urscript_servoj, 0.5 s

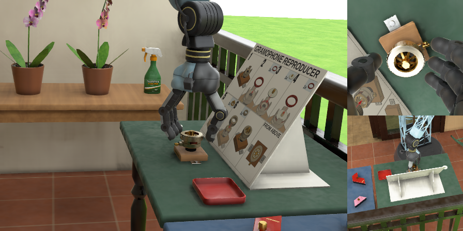R joints -2 53 -45 107 53 44 149, 606 -331 68, -1 0 -100, -74 67 1, 68, tips 0 -47 176, 30 44 178, 0 45 178, -30 44 178. Torso joints 480. Camera -1 -1462 453, 42 87 -26, 90 -42 5
servoj([-0.0349, 0.9209, -0.7833, 1.8691, 0.9300, 0.7752, 2.6032])
rq_move(140)
set_thumb([0.000, -0.047, 0.176])
set_index([0.030, 0.044, 0.178])
set_middle([0.000, 0.045, 0.178])
set_ring([-0.030, 0.044, 0.178])
set_torso([0.480])

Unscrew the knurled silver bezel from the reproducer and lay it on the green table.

servoj([-0.0334, 0.9205, -0.7821, 1.8698, 0.9290, 0.7742, 2.5980])
rq_move(174)
set_thumb([0.000, -0.035, 0.176])
set_index([0.030, 0.033, 0.178])
set_middle([0.000, 0.034, 0.178])
set_ring([-0.030, 0.033, 0.178])
